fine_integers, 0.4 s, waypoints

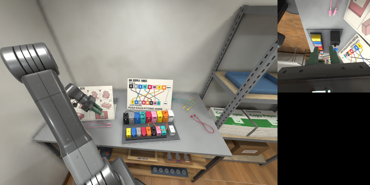R 472 -150 213, -41 -46 -79, 83 -54 -11, 28. Base. Head -38 39. Camera -100 -52 792, 62 -48 -62, -61 -79 0
47183,-15000,21324,24213,13731,-9067,2791,0,0,0,-6565,6722

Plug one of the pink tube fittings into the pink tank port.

50202,-12072,5117,20212,12841,-10913,2790,-6,-5,1,-6565,6722
